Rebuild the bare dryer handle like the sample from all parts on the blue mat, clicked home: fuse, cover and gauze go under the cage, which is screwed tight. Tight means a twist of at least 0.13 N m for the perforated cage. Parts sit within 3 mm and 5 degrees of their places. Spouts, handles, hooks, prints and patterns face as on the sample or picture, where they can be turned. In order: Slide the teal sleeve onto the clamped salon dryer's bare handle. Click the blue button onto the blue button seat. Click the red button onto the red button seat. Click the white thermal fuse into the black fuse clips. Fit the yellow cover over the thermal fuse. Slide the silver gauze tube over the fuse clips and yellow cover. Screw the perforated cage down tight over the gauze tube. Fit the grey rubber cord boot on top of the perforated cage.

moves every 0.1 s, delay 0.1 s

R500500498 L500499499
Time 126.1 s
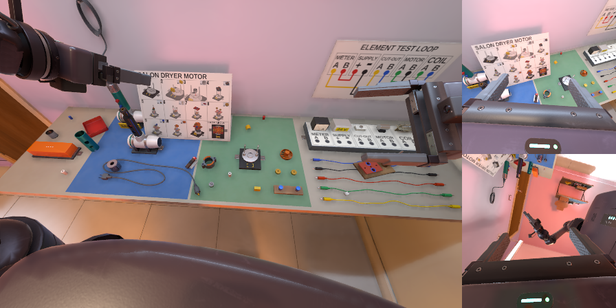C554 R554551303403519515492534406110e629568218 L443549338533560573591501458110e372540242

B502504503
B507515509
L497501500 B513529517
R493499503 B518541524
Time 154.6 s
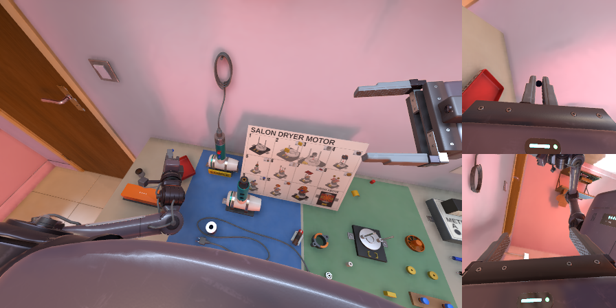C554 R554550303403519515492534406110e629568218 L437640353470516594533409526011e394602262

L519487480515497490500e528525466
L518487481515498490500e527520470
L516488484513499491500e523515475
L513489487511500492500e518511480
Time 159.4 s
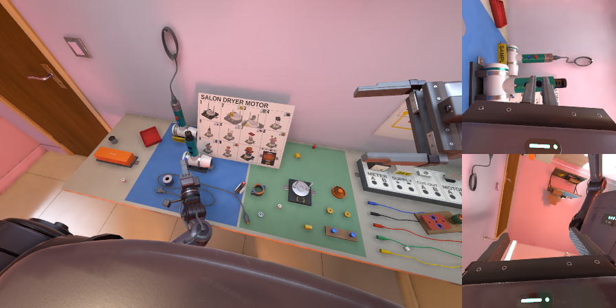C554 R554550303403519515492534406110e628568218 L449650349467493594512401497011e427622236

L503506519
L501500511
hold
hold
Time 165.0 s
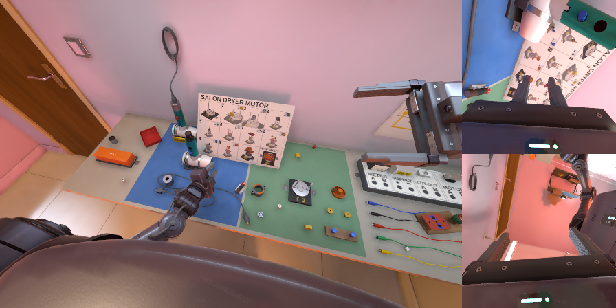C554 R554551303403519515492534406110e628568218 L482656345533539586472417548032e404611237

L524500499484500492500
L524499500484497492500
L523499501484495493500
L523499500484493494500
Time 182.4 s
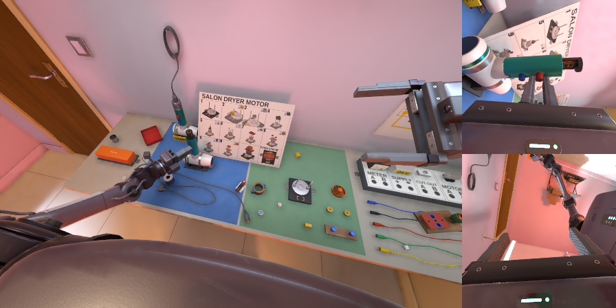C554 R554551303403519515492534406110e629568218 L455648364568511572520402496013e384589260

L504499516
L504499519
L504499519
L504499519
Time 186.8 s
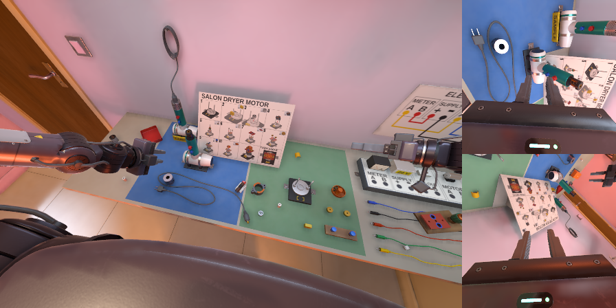C554 R594605333429547552431441459030e628571222 L433634343523579557529438573025e381520270

R522531496486512500500
R522532494486512500500
R522532493486511500500
R523531492487512500500
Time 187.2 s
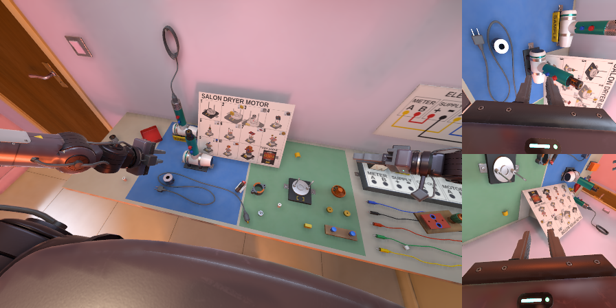C554 R604620332437558552426434485030e628572223 L433634343523579557529438573025e381520270

R523531490487512499500
R523531487487512499500
R523530486487512499500
R524530484486512498500
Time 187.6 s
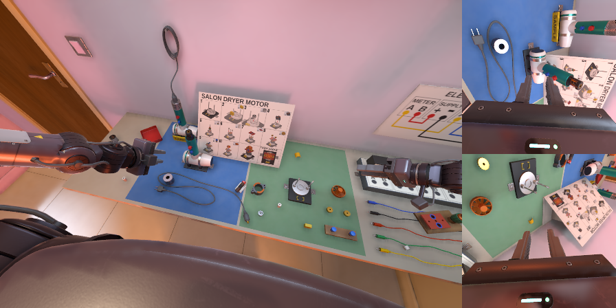C554 R615634328447569550426434512030e627573223 L433634343523579557529438573025e381520270

R524529483487512498500
R524529482487512498500
R525528480487513498500
R525526478488513497500
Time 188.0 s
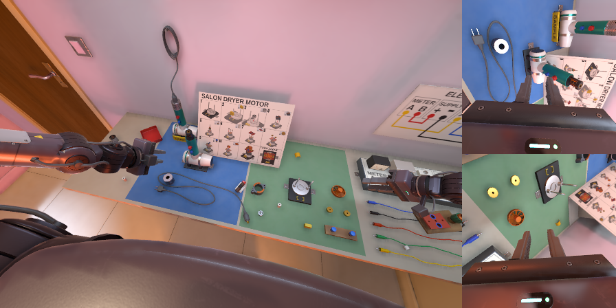C554 R626647321458580543429441539030e627574224 L433634343523579557529438573025e381520270

R525525476488512497500
R525524475488512497500
R525523474488513496500
R526523472488513496500
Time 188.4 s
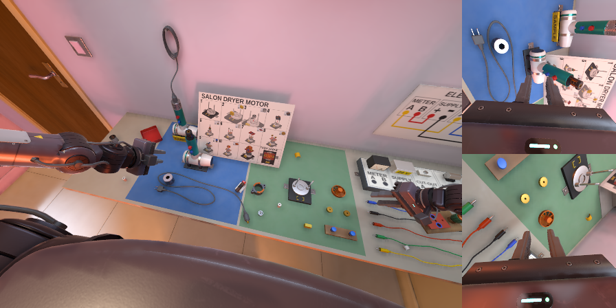C554 R638658311469589535436454562030e627575224 L433634343523579557529438573025e381520270

R526520471488513496500
R526518470488513495500
R526517468488513494500
R526516467489513494500
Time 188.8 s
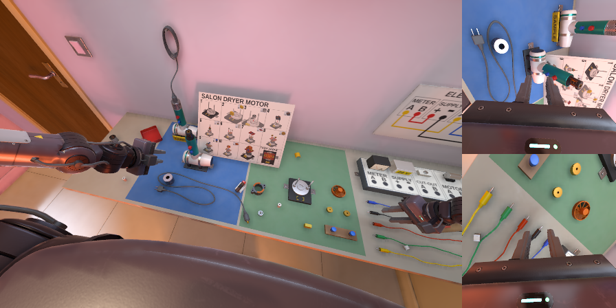C554 R650668298481596522448471580030e627575223 L433634343523579557529438573025e381520270

R526514466489513494500
R526512466489513494500
R525510466489512494500
R523509467490511494500
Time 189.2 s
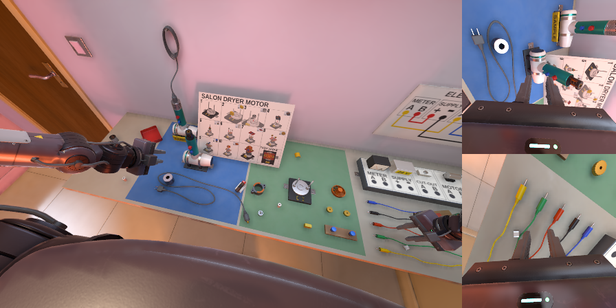C554 R662674284493599509464489593030e626575223 L433634343523579557529438573025e381520271

R516510476493508495500
R508511487497504497500
R503507494499502498500
hold
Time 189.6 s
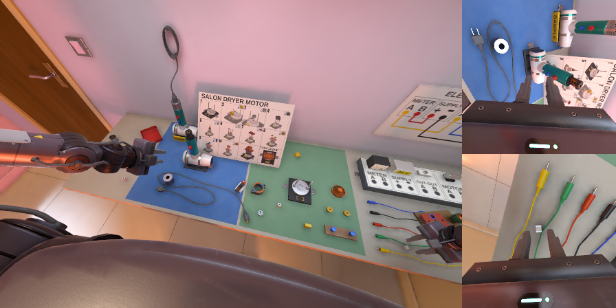C554 R668679275499600500474500596030e626576224 L433634343523579557529438573025e381520271

hold
hold
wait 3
R498498499
hold
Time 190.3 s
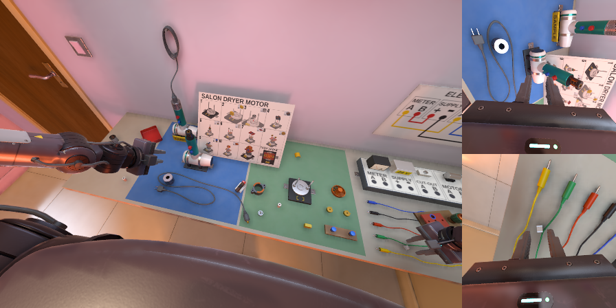C554 R668679275500600500474500597030e626577224 L433634343523579557529438573025e381520270

R499499499
hold
R499500499
R500505500500502500500
R500510500500504500500
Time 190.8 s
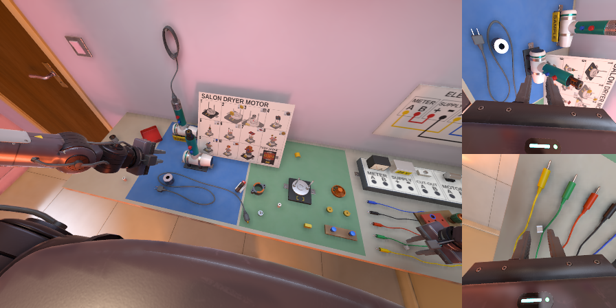C554 R668679275500600500474500597030e626577224 L433634343523579557529438573025e381520271

R499512500500503500500
R499511500500502500500
R499510500
R499509499
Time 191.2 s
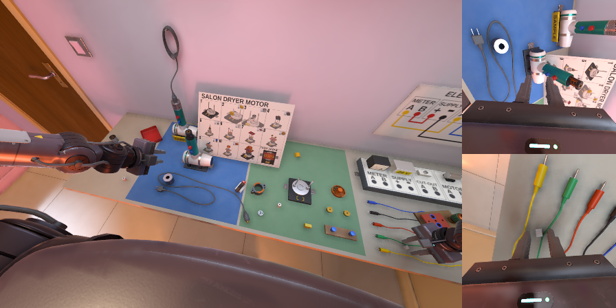C554 R669685275500600500479500598030e624580227 L433634343523579557529438573025e381520270

hold
R499500499
R499499499
R499499499500500500477
hold
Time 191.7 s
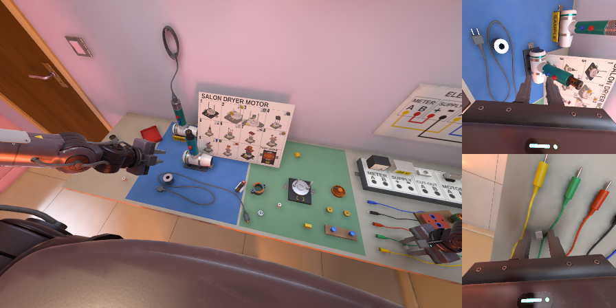C554 R669687275500600500478500598030e623582229 L433634343523579557529438573025e381520270

hold
hold
hold
hold
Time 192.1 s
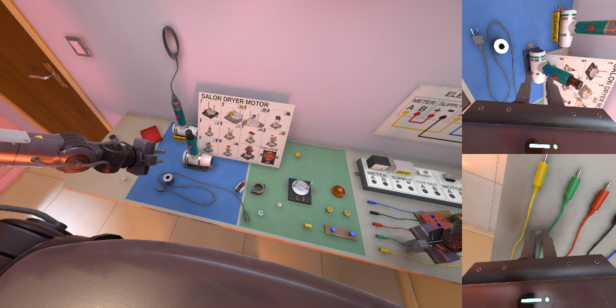C554 R669687275500600500478500598011e623582229 L433634343523579557529438573025e381520270

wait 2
R499488499501500499500
R499476500502498499500
R498465501507495498500
R494458504512492496500
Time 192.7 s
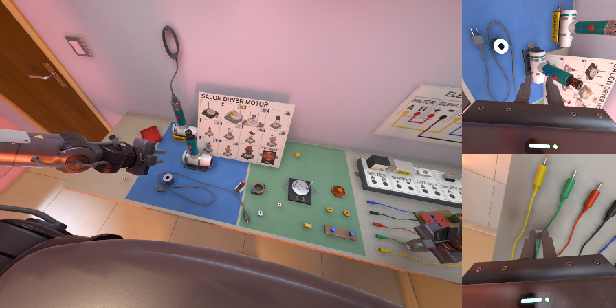C554 R669680276501600503476497597011e625578225 L433634343523579557529438573025e381520270

R486457509514490495500
R476460514515488495500
R467466518515488495500
R461471519514489496500
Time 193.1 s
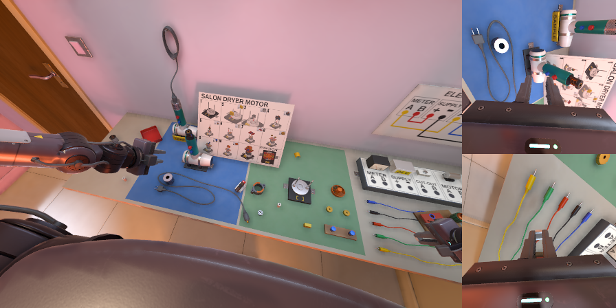C554 R662663281507597524460481590011e630551213 L433634344523579557529438573025e381520271

R461475519514490495500
R462478519514490493500
R461481518514490492500
R460483519514490491500
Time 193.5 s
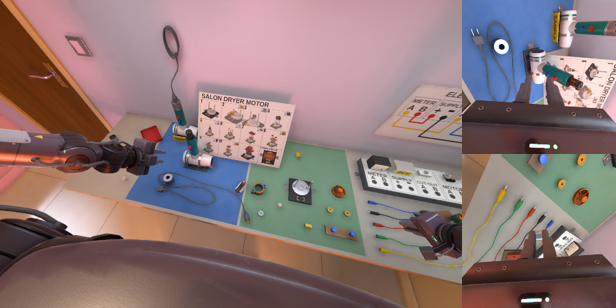C554 R645653289510589544445468577011e628530214 L433634343523579557529438573025e381520270

R460485521514491491500
R459487521514491491500
R459488520514491490500 L499500499
R459489520513492489500
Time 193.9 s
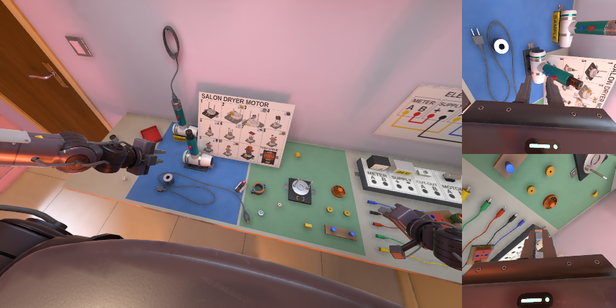C554 R627646298514576563430462560011e628529214 L433634344523579557529438573025e381520271

R459489520513492489500
R458489520513492489500
R458490519513493488500
R459490519513494488500
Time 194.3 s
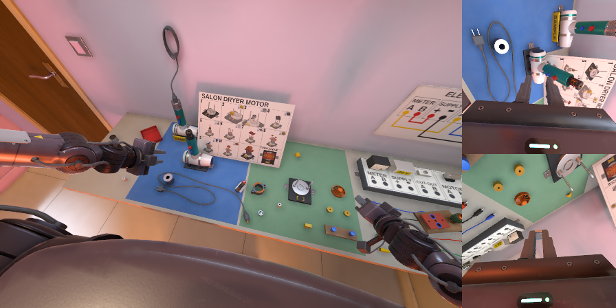C554 R608642307517560578417465544011e630541213 L433634343523579557529438573025e381520271

R459489519513495487500
R459489518513495487500
R459489518513495486500
R458488519513495486500
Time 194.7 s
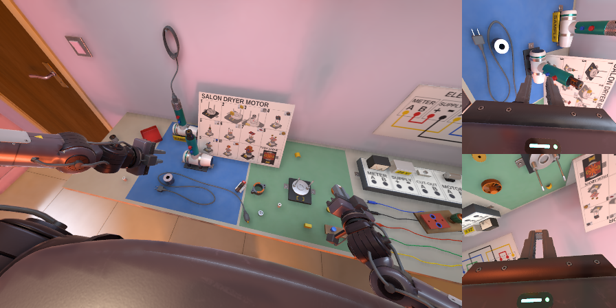C554 R590638316520540590409474532011e627570209 L433634343523579557529438573025e381520271

R457487519513496486500
R459487518513497486500e467552514
R458486517512498486500e467545519
R460485516512498486500e467538518
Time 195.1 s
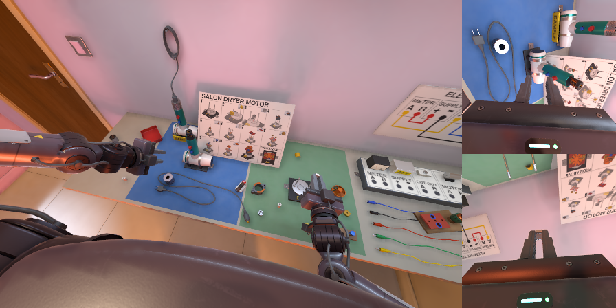C554 R572632324521517596403489523011e614597211 L433634343523579557529438573025e381520271

R468487513510499489500
R477489509507499492500
R488494504504499496500
R497498500
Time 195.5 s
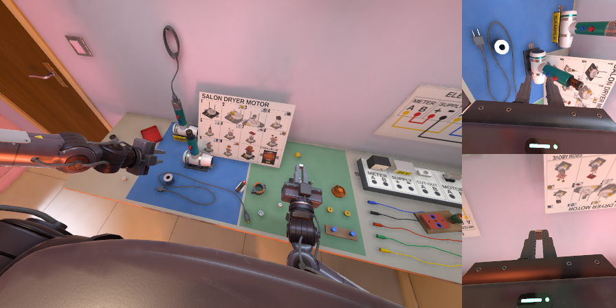C554 R559627329521501598402500521011e601610217 L433634343523579557529438573025e382520270

R501499498500500500500
hold
R501500499
hold
B500503500
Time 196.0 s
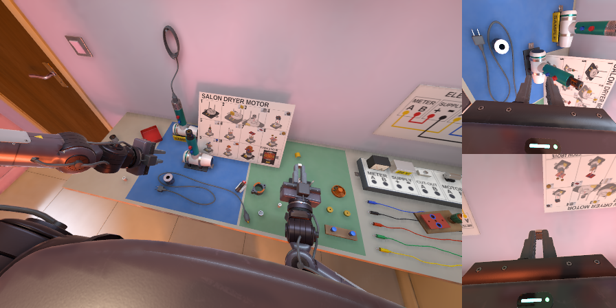C554 R559627329521501598402501521011e600610217 L433634343523579557529438573025e381520271

B501510500
B501518500
B501525500
B501532500
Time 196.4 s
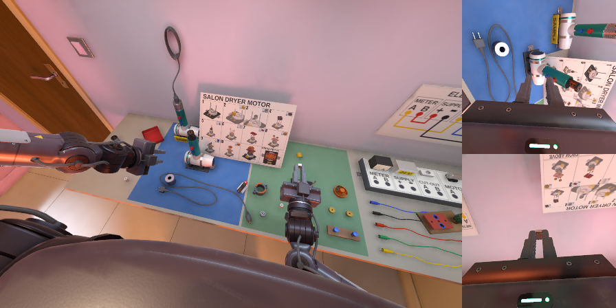C554 R558627330521501598402500521011e599610218 L433633344523579557529438573025e380520271

B502538500
B502544501
B502548501
B503552500
